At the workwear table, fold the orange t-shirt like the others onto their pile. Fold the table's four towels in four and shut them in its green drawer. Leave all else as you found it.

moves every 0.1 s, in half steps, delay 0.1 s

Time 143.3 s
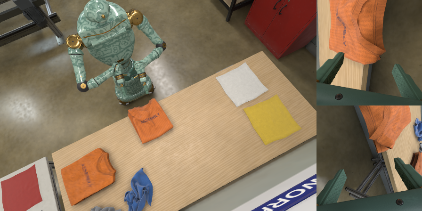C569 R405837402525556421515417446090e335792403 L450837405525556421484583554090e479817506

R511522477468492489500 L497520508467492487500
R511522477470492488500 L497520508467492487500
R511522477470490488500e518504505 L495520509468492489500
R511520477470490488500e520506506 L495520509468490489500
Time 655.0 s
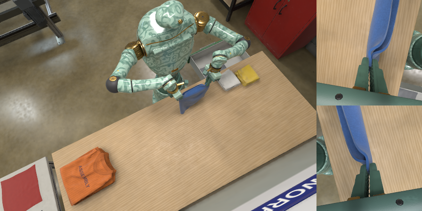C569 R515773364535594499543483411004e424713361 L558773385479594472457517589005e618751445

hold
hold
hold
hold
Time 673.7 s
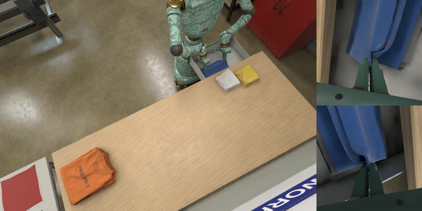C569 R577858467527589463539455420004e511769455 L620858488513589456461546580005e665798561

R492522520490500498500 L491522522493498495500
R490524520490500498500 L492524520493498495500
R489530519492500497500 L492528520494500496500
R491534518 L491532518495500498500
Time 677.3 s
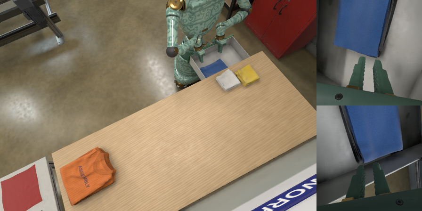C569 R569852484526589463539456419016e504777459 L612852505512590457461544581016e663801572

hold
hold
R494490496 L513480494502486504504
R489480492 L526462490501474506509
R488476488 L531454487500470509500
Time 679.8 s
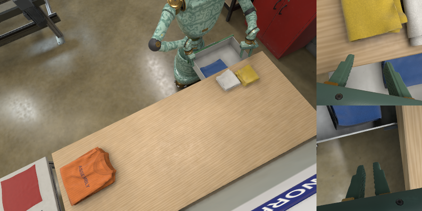C569 R545839465526590464539456419016e471756461 L655827469500594465401496490055e666795556

R476498483e465492519 L546510438499474521500
R476496483e466492521 L546508438499474521500
R476496483 L546508438501474520500
R476496483 L547510437501474520500
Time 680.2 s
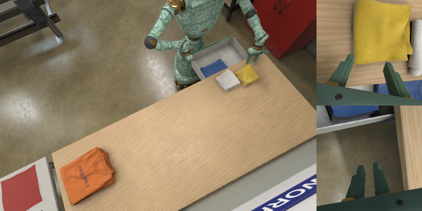C569 R540838461526590464539456419016e465753464 L665830456491594466406481471055e664791544

R477498484 L544510443500476518500
R487498491 L526504465498486510500
L508500489499494503500
R498498501 L503498501
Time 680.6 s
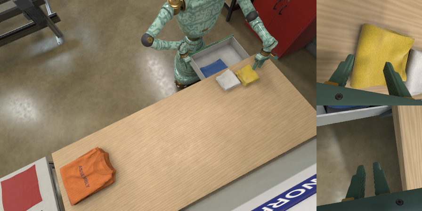C569 R537838459526590464539456419016e461752466 L671832446485592465414470459055e662786536

L501498502499500498500
hold
L498502501
L496512500
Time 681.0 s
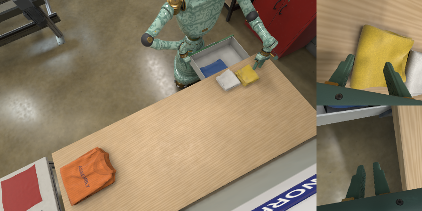C569 R536838459526590464539456419016e461752467 L672832446486592464414471458055e662786536

L493524499
L490530498
L490532498
L496532500
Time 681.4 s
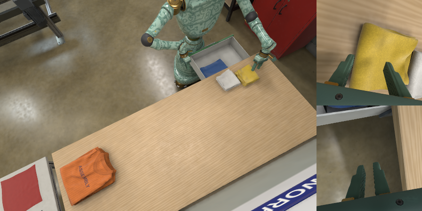C569 R536838459526590463539456419016e461752467 L670837446486592465414471458055e660787536

L498532501
L498532501
L498528501
L501518502
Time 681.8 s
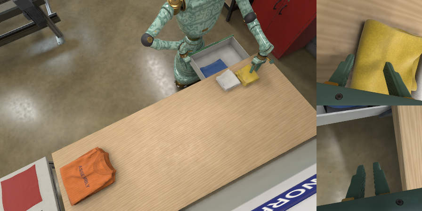C569 R536838459526590463539456419016e461752467 L669844446486592465414471458055e659788535

hold
hold
hold
hold
L497498499497500504494
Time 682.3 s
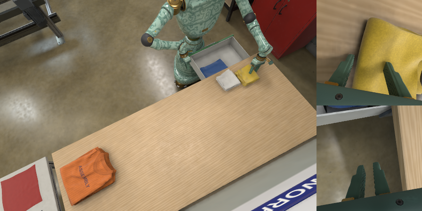C569 R536838459526590463539456419016e461752467 L669846446486592465414471458055e658788535

L495498498496500506489
L495500498495500509500
L494500496495500509492
L494498496496500511500
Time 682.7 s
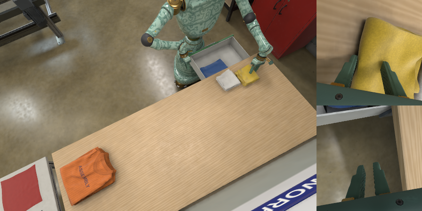C569 R536838459526589463539456419016e461752467 L668846445481591462415465459036e658789535

L495498498494500512495
L495498498493500512500
L495498498493500512495
L492498497494500512500
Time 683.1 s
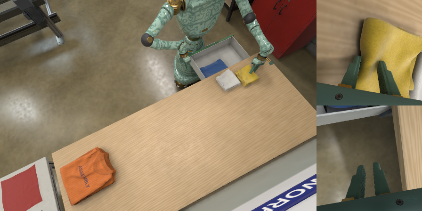C569 R536838459526589463539456419016e461752467 L667846444474587458419457461027e658789536

L492498497496500511494
L495498498496500511500
L495498498495500509500
L496498500496500506500
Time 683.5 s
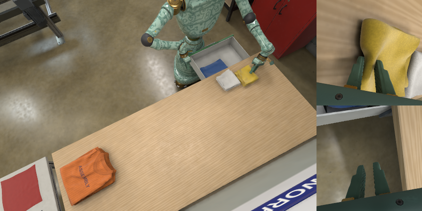C569 R536838459526589463539456419016e461752467 L666845444467583455423449462021e658789535

hold
L500500500
hold
hold
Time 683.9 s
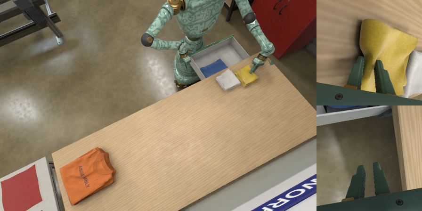C569 R536838459526590463539456419016e461752467 L666845444465582454424447463021e658789535

L500500500500500500497
hold
hold
hold
L498498501500500500497
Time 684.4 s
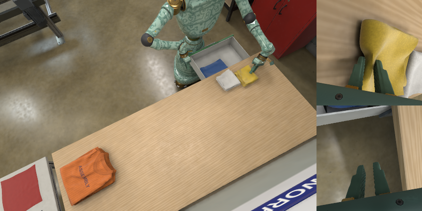C569 R536838459526589463539456419016e461752467 L666845444465582454424447463018e658789535

hold
hold
L501500502500500500496
hold
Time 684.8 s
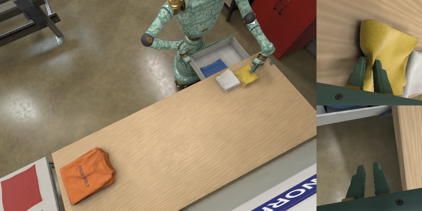C569 R536838459526589463539456419016e461752467 L666845444465582454424447463013e658789535

L500500500500500500496
hold
hold
L500500500500500500495
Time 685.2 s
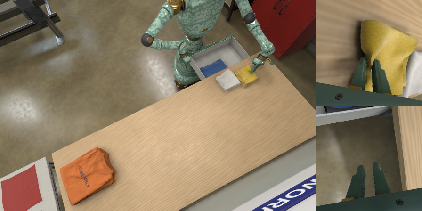C569 R536838459526589463539456419016e461752467 L666845444465582454424447463012e658789535

hold
hold
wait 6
L496482500502500495500
L493462499504500489500
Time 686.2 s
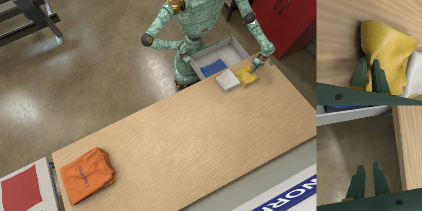C569 R536838459526590464539456419016e461752467 L665844444466583455423448463010e658789536

L492454497507500488500
L492454497507500488500
L489454496509500487500
L485452496511502486500
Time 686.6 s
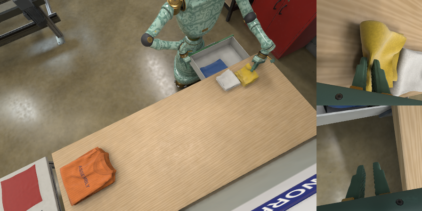C569 R536838459526590463539456419016e461752467 L664834443475588459418458460010e660788535

L484452494513502485500
L484454494513502485500
L485454496513502485500
L483454497511502486500
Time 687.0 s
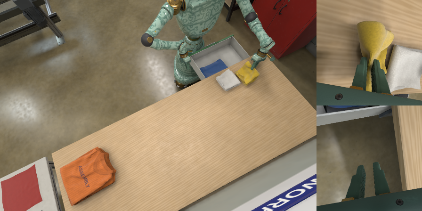C569 R536838459526590463539456419016e461752467 L660824442485593468414471458010e659784530

L484454499511500486500
L488454503512500488500
L489452505510500489500
L489452505509500487500
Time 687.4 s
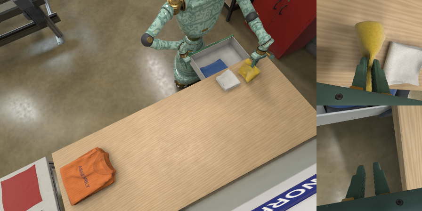C569 R536838459526590463539456419016e461752467 L657814442494597475411483457010e658779526

L487454506509502487500
L489456505510502489495
L495472503507500492500
hold
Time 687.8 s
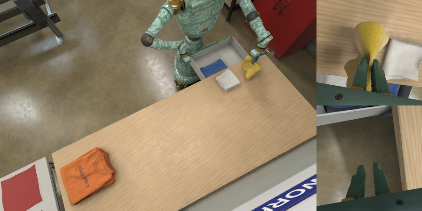C569 R536838459526589463539456419016e461752467 L655805443501598481410493457009e657775522

hold
hold
hold
hold
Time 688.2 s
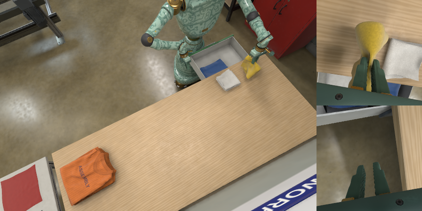C569 R536838459526590463539456419016e461752467 L655805443501598481410493457009e657774522

L494498525501498497500
L488494548503496496500
L486494558503496496500
L485494556504494498500
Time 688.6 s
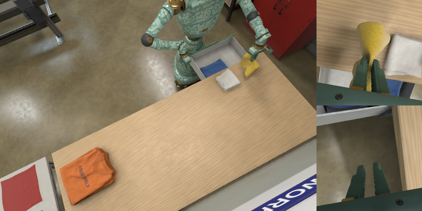C569 R536838459526589464539456419016e461752467 L653804451504598481411495455009e660779527

L487494555504494498500e535502532
L487496555505496496500e545488534
L487496555505496496500e544484532
L486496558504494498500e544480532
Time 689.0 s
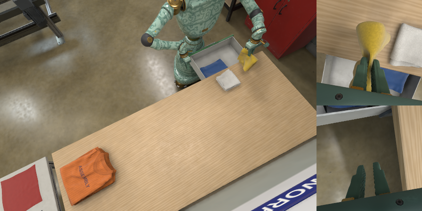C569 R536838459526589463539456419016e461752467 L650803462507598483412498452009e669778534

L488500562503488501500e548480539
L490506567499482503500e542486546
L491508569497478504500e535496550
L491508569497478504500
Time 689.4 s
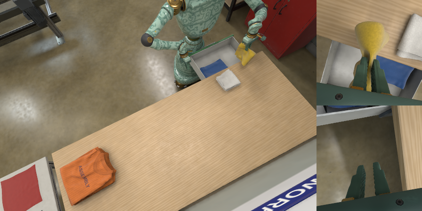C569 R536838459526589463539456419016e461752467 L648804476509598482418497442009e678776544

L490510567500478504500
L490510567500478504500
L488508568497478504500
L489510565497478504500e515502550
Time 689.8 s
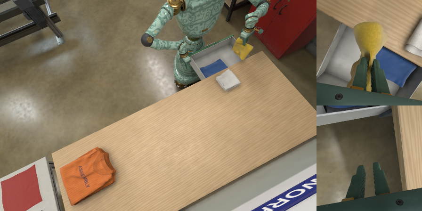C569 R536838459526590464539456419016e461752467 L646806490509598481428494431009e683774555

L496516546495474504500e507510541
L501524524495472504500
L502526513496470506500
L501526511496470506500
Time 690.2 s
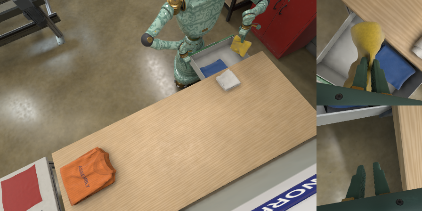C569 R536838459526590464539456419016e461752467 L646811497510598480444489418009e684777562

L502526513496470506500
L502526513494470505500
L502526513494468505500
L502526513495468507500e490520525
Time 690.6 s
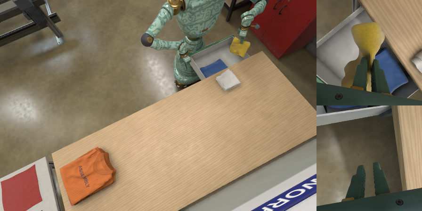C569 R536838459526590463539456419016e461752467 L646817499510597479464484408009e683780567

L503526512496470506500e484528528
L503526510495470504500
L504524503495472504500
L505522497495474504500
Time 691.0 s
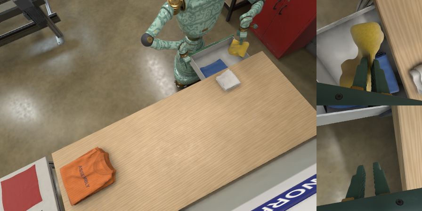C569 R536838459526589463539456419016e461752467 L647822501511597478486480403009e681784571

L506520495496474506500
L507518492495472507500
L507520492495472504500
L506520495495474504500
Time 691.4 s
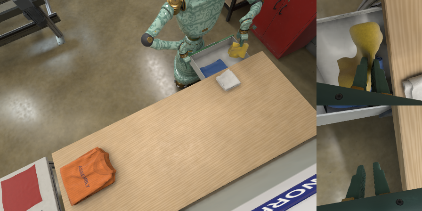C569 R536838459526590463539456419016e461752467 L648827499511597478507477403009e679787573

L505518493496474506500e486518509
L505518491495474507500e464542513
L506518490495474504500e439564516
L508520494495474504500e427566515
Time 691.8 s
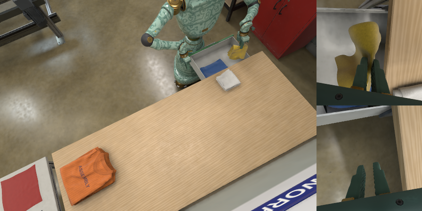C569 R536838459526590464539456419016e461752467 L650831497510597477526475407009e671795575

L508520494495474504500e428558512
L506518495497474504500e435546507
L504512498498484501500e459526502
Le486508502
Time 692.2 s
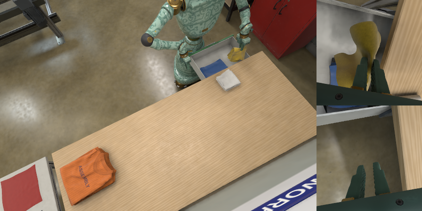C569 R536838459526589463539456419016e461752467 L651835496511597477542474413009e659804577

hold
hold
hold
hold
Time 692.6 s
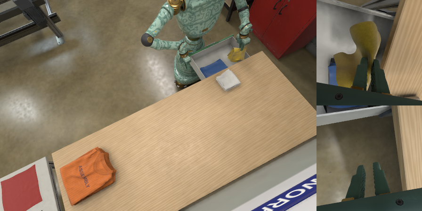C569 R536838459526589463539456419016e461752467 L651836497512597477542474413009e658804577

L500498500
hold
hold
hold
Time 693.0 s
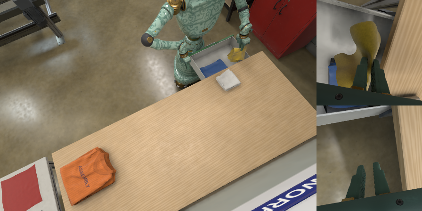C569 R536838459526590463539456419016e461752467 L651835496512597477541474413009e659804577

hold
hold
hold
hold
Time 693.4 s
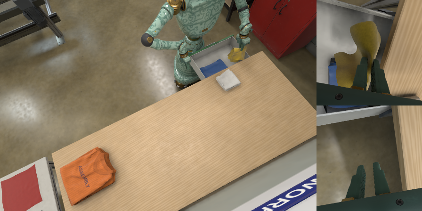C569 R536838459526589463539456419016e461752467 L651835496512597477541474413009e659804577

hold
hold
hold
L503504492498498501500e491506495
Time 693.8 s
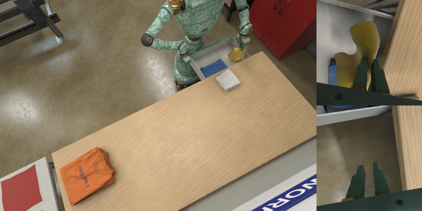C569 R536838459526589463539456419016e461752467 L651835496512597477541474413009e659804577

L508510485e483510493
L509514482e481510489
L509514482e482508491
L509512482497500499500e482508491
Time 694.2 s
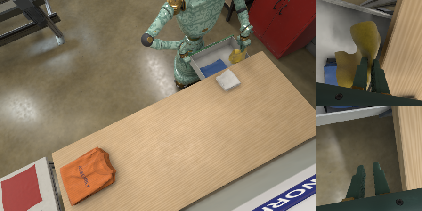C569 R536838459526589463539456419016e461752467 L653838493511597477542474413009e655806575

L509512482e484508490
L507514483e483508488
L507512483499498498500e486506489
L506514488e490504494
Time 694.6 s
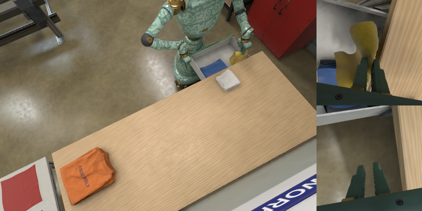C569 R536838459526590463539456419016e461752467 L655841489512596476542473413009e652808572

L504516494
L503516496
L501514497
L497514504
